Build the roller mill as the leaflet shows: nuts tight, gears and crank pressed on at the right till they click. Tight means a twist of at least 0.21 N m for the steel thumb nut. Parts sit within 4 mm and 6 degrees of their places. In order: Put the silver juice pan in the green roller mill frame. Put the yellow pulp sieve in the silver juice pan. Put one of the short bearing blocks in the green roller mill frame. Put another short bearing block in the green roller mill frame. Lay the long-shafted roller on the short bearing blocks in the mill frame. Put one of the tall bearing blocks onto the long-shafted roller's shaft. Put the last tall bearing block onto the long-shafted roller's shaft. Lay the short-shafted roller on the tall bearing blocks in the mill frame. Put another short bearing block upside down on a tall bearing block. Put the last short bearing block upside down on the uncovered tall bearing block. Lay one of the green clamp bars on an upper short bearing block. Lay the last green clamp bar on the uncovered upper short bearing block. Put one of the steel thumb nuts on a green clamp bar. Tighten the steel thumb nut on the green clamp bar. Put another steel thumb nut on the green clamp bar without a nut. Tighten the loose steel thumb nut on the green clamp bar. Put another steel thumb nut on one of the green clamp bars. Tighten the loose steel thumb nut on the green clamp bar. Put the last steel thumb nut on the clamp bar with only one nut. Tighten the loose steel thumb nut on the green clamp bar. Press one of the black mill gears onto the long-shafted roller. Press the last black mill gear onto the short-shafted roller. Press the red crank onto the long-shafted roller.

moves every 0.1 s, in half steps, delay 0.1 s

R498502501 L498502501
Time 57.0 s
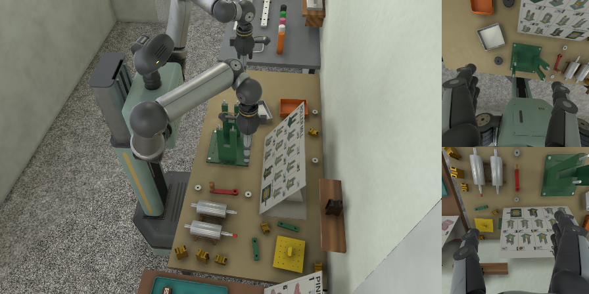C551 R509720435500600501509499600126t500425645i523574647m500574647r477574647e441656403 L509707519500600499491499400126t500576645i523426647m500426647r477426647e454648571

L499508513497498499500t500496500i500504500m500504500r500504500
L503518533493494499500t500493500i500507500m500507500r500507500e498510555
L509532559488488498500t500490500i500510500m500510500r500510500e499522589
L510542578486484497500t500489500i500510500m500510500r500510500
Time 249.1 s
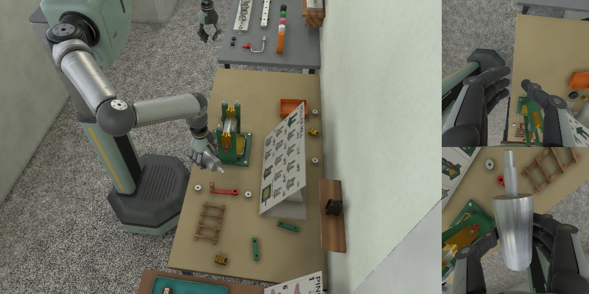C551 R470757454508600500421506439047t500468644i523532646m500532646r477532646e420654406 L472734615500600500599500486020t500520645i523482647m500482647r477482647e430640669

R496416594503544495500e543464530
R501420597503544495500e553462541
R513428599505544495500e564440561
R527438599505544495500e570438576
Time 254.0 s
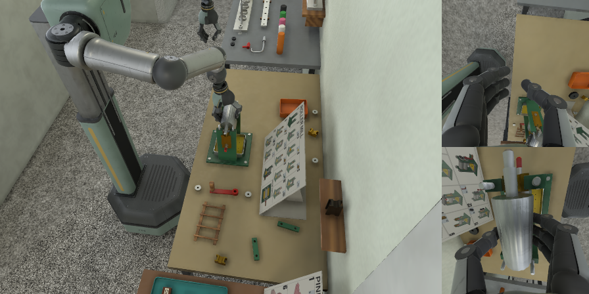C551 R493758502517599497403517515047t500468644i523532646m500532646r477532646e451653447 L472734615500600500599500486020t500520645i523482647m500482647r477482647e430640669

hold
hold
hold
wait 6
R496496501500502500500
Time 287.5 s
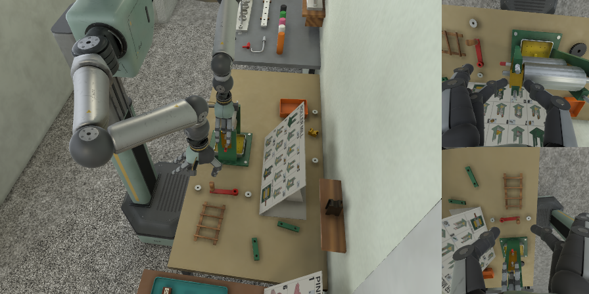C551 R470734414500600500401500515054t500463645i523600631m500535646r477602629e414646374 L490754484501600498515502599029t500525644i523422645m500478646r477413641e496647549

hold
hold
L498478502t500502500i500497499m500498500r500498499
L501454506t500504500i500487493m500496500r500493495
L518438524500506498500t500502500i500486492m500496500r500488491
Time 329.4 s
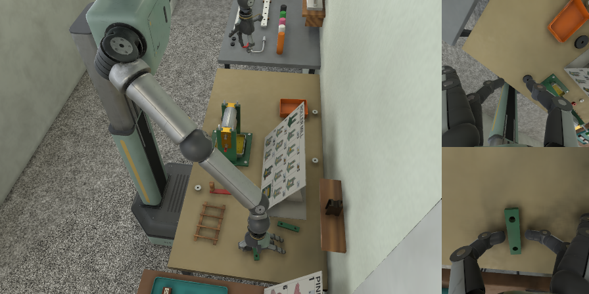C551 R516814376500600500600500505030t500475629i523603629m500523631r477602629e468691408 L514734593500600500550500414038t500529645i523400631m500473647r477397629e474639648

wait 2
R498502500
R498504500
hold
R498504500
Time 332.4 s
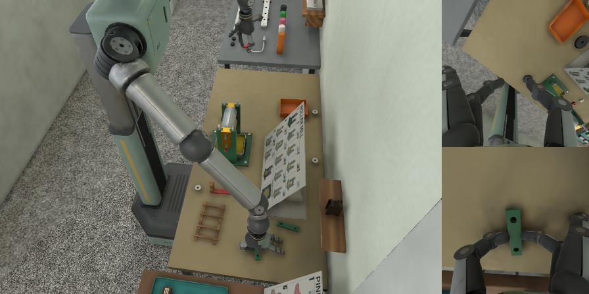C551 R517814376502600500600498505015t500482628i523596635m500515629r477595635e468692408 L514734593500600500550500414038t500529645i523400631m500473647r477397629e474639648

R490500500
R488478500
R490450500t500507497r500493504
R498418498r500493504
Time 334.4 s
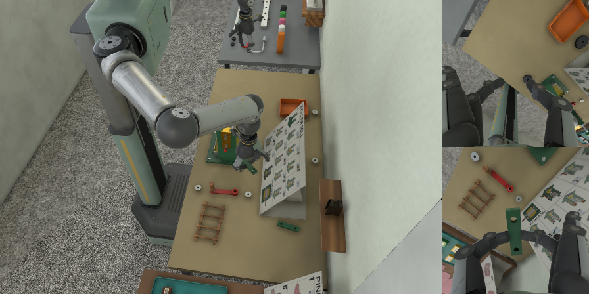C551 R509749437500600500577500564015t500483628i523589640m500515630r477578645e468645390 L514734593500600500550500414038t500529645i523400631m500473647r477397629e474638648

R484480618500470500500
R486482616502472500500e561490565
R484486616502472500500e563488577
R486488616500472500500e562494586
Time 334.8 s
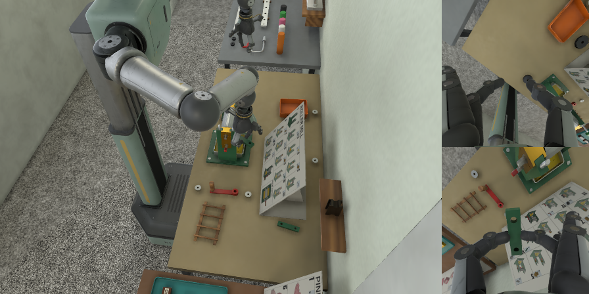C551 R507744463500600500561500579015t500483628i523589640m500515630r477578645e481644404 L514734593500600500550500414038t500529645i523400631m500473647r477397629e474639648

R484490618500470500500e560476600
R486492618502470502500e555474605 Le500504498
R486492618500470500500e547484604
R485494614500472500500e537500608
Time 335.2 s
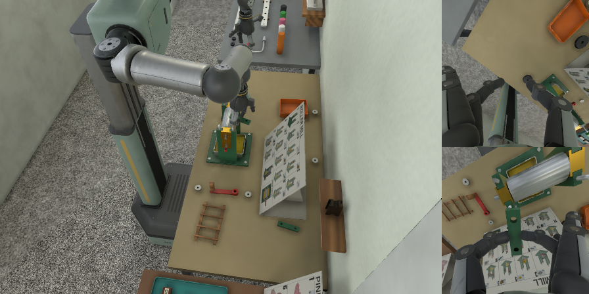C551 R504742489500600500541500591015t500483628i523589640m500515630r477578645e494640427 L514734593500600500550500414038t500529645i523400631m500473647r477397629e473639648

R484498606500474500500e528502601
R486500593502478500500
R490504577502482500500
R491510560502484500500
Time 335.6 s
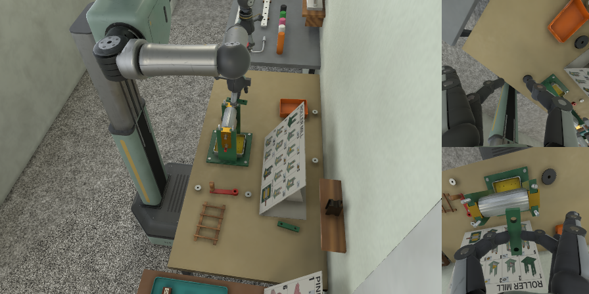C551 R501742511500600500524500597015t500483628i523589640m500515630r477578645e498641447 L514734594500600500550500414038t500529645i523400631m500473647r477397629e474639648

R493514544502488498500
R494520525502492498500
R496524513
R499522504
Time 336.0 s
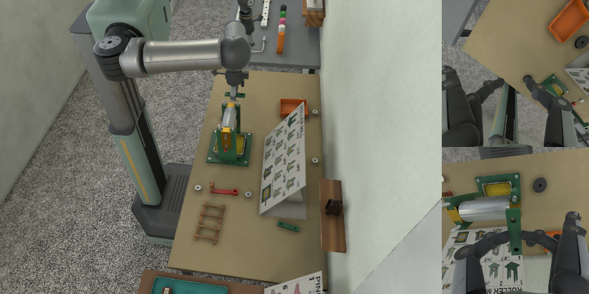C551 R500745520500600500516500599015t500483628i523589640m500515630r477578645e499644454 L514734594500600500550500414038t500529645i523400631m500473647r477397629e473639648

R498520498500500500500
R498518498
R498514498
R498508498
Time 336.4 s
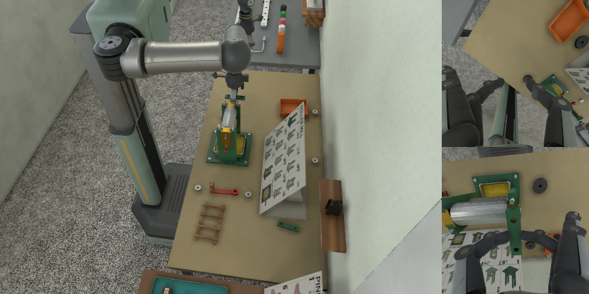C551 R500750521500600500516500599015t500483628i523589640m500515630r477578645e499647455 L514734593500600500550500414038t500529645i523400631m500473647r477397629e473639648

hold
hold
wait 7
R496500499
R490502500
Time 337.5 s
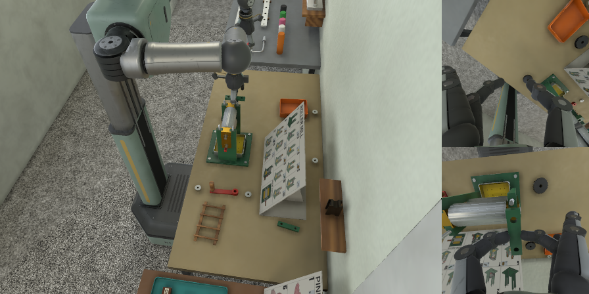C551 R500750520500600500516500599015t500483628i523589640m500515630r477578645e499647455 L514734594500600500550500414038t500529645i523400631m500473647r477397629e473639648

R488504498
R486504498502500500500
R486504498
R488506500502498500500
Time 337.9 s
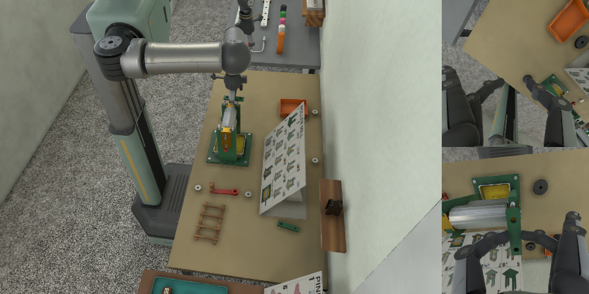C551 R498751521500600501516499599015t500483628i523589640m500515630r477578645e499648454 L514734594500600500550500414038t500529645i523400631m500473647r477397629e473639648

R488506500502498498500
R486504498502500498500
R488504498502500500500
R492506499
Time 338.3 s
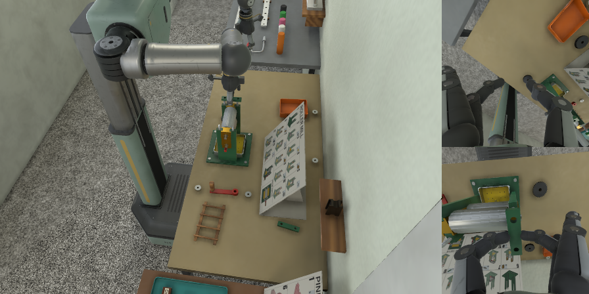C551 R496752521501600502515498599015t500483628i523589640m500515630r477578645e499649454 L514734594500600500550500414038t500529645i523400631m500473647r477397629e473639648

R496506499e500498502
R498508498e500500502
R500510498e500500502
R498512498
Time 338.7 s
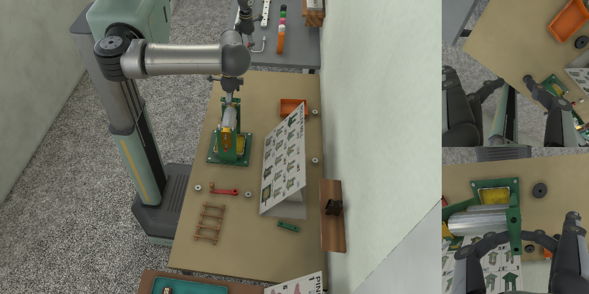C551 R495753521501600502515498599015t500483628i523589640m500515630r477578645e499649454 L514734594500600500550500414038t500529645i523400631m500473647r477397629e473640648

R498512498
R498512498
R498512498
R498512498m500488494
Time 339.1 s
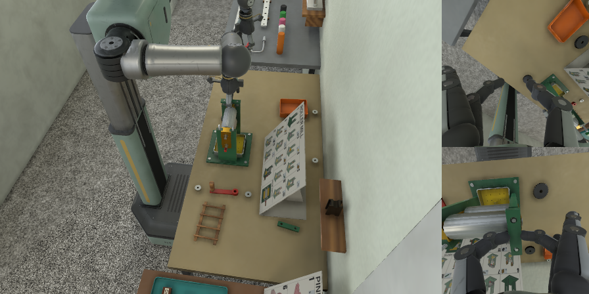C551 R495756521501600502515497599015t500483628i523589640m500515630r477578645e499651455 L514734593500600500550500414038t500529645i523400631m500473647r477397629e473640648

R498512498
R498512498
R498510498
hold
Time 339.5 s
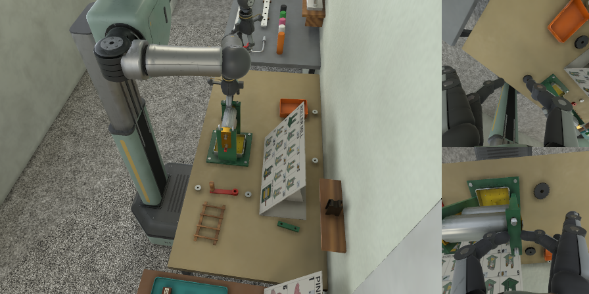C551 R495758521501600502515498599015t500483628i523589640m500515630r477578645e499652455 L514734594500600500550500414038t500529645i523400631m500473647r477397629e473640648

hold
Rt500506498m500490495
Rt500502499m500495498
Rt500500499m500499500
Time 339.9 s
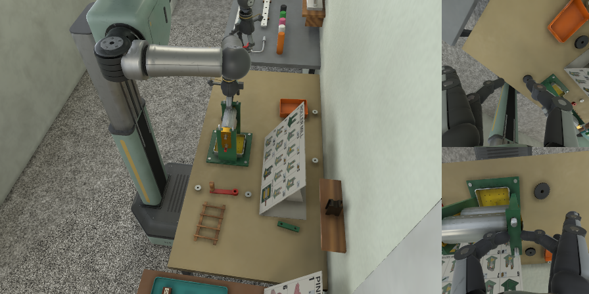C551 R495759521501600502515498599015t500482629i523589640m500515630r477578645e499653455 L514734594500600500550500414038t500529645i523400631m500473647r477397629e473640648

Rt500499500m500501500
hold
Rt500499499m500501499
Rt500497499m500502499
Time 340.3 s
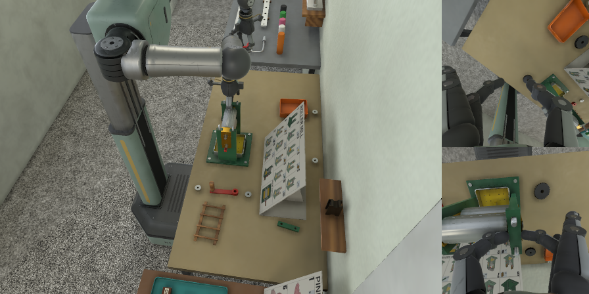C551 R495758521501600502515497599018t500481629i523589640m500517630r477578645e499652455 L514734594500600500550500414038t500529645i523400631m500473647r477397629e473640648

Rt500496500m500504500
R498502498i500501499m500503500r500502499
Ri500507495r500513493
Ri500506496r500514492
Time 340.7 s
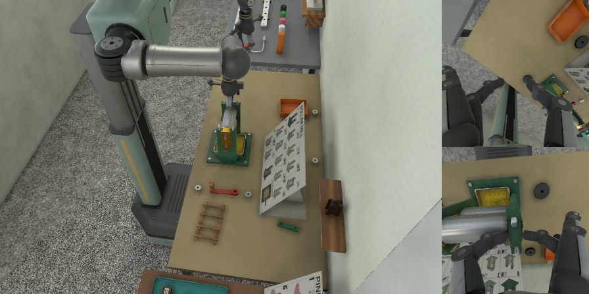C551 R495758521501600502515497599024t500478628i523588640m500520630r477579645e499653455 L514734594500600500550500414038t500529645i523400631m500473647r477397629e473640648

Ri500511491r500514492
Rm500501501r500511492
Ri500507494r500510492
Ri500505496r500508493
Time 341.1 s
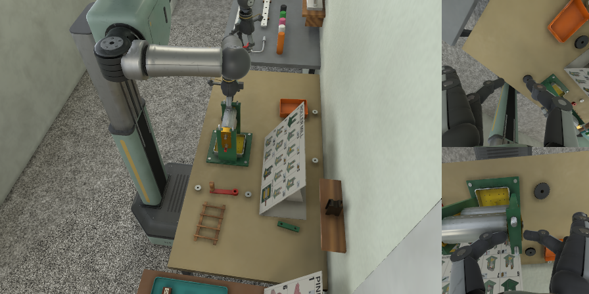C551 R495759521501600502515497599026t500477628i523598633m500520630r477596635e499653455 L514734594500600500550500414038t500529645i523400631m500473647r477397629e473640648

Rr500505496
R498486498
R498470498
R498462498
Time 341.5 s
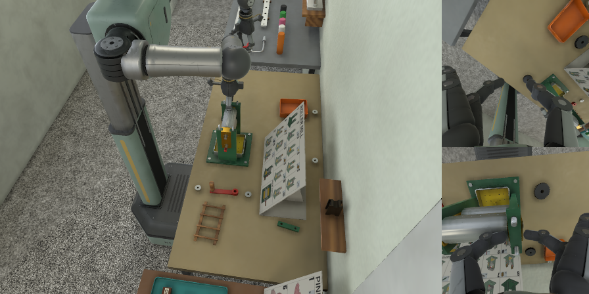C551 R495756521501600503515497599026t500477629i523602630m500521631r477602629e499651454 L514734594500600500550500414038t500529645i523400631m500473647r477397629e473640648

R498466498
R498472500
R498476498r500500499
R498480498i500500499
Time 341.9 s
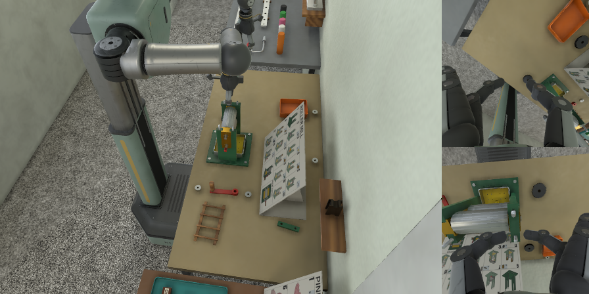C551 R495749521501600502515497599026t500477629i523602630m500521631r477602630e499646453 L514734594500600500550500414038t500529645i523400631m500473647r477397629e473640648

R498484498r500501499
R498492498i500501499
R498498498r500503498
Rr500503497
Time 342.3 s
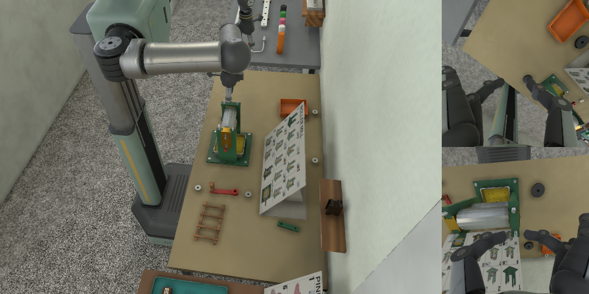C551 R495746521501600503515497599026t500477629i523603629m500521631r477600631e499645453 L514734593500600500550500414038t500529645i523400631m500473647r477397629e473640648

Rr500502498
hold
Rt500496505m500504504
Rt500484513m500518513
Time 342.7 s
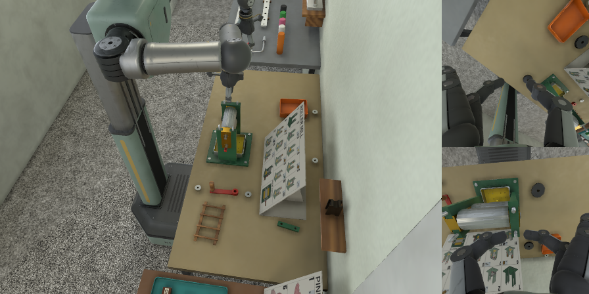C551 R495746521501600502515497599028t500476629i523603629m500522632r477602629e499645453 L514734594500600500550500414038t500529645i523400631m500473647r477397629e473640648

Rt500465518m500538517
Rt500458513m500542511
Rt500466505m500534502
Rt500480499m500519498
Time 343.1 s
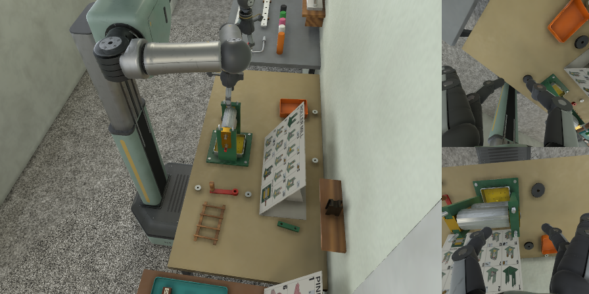C551 R495746521501600502515497599111t500437647i523603629m500565648r477602629e499645453 L514734594500600500550500414038t500529645i523400631m500473647r477397629e473640648

Rt500488498
Rt500493498
hold
R497500496t500500499m500498500
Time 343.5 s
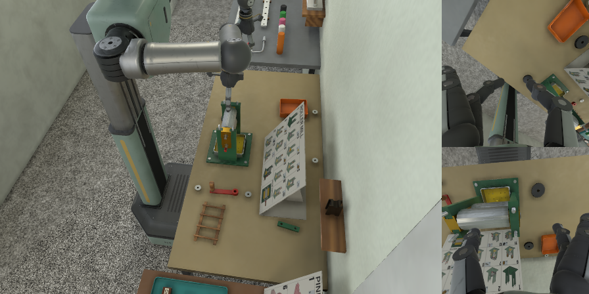C551 R495746521501600502515497599126t500425645i523603629m500574646r477602629e499645453 L514734594500600500550500414038t500529645i523400631m500473647r477397629e473640648

R497492480504510499500t500504499m500495500
R498480458506522499500t500507500m500492500e495486442
R497470430510536498500t500509500m500490500e487478403
R496462408514548498500t500510500m500495500
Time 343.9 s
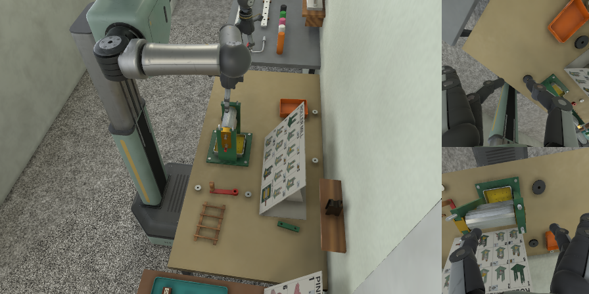C551 R495742512503600506530493595116t500432645i523603629m500565647r477602629e497642441 L514734594500600500550500414038t500529645i523400631m500473647r477397629e474639648

R494464394518554499500m500495500
R496470385518558501500t500500499m500496500
R496480381519558505500t500500499
R494486382519556507500t500501500e392506351
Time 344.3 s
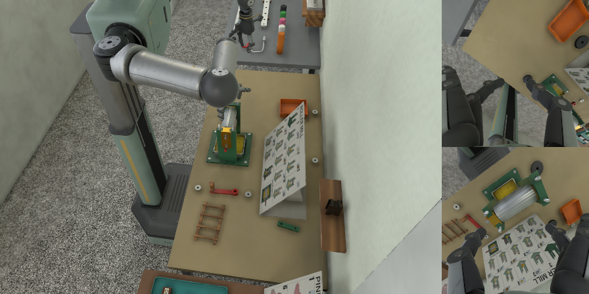C551 R495735488507598518567482572106t500437645i523603629m500560647r477602629e483642407 L514734593500600500550500414038t500529645i523400631m500473647r477397629e473639648

R493492380519556507500t500501501m500497501e371510360
R495498379522558509500t500505501i500497503m500489501r500497503e356516379
R496502383522556511500t500502500i500499500m500500499r500501500e351516400
R498500385522552511500m500503499e353508424
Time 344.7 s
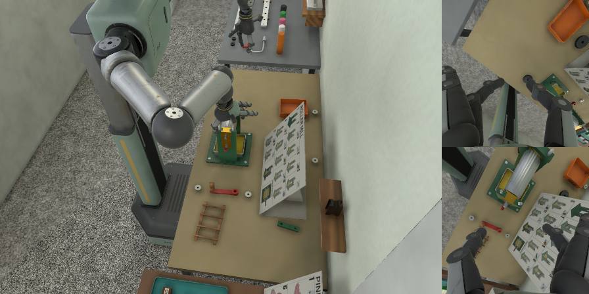C551 R495733463511595530592478534096t500440646i523602630m500553647r477602630e453645380 L514734593500600500550500414038t500529645i523400631m500473647r477397629e473639648

R496504397518546511500i500501499r500501499
R497504417516538510500i500504496
R497504432513532508500i500504496
R498502446509524507500i500504496
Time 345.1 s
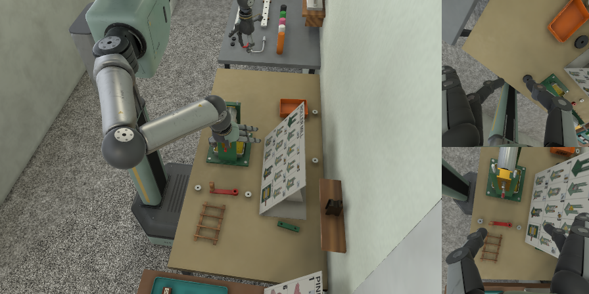C551 R494734443515591538599483502101t500440645i523600632m500559646r477601630e429647371 L514734593500600500550500414038t500529645i523400631m500473647r477397629e473639648

R498502458507520507500
R499502466507516505500
R498502474505512503500
R497502480505508503500
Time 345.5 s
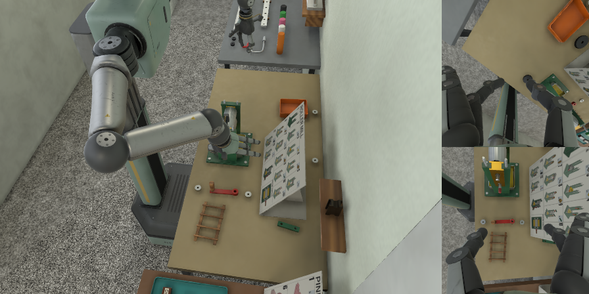C551 R494734435516590541599487489101t500440645i523600632m500559646r477601630e422647370 L514734593500600500550500414038t500529645i523400631m500473647r477397629e474639648

R498502484505508503500
R498502486502506502500
R498502490500504502500
R499502496500502500500
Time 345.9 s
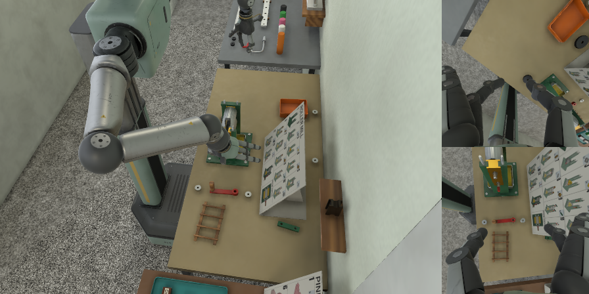C551 R494734432516589542598490484101t500440645i523600631m500559646r477601630e420648370 L514734593500600500550500414038t500529645i523400631m500473647r477397629e474639648

hold
hold
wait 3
R498502502
hold
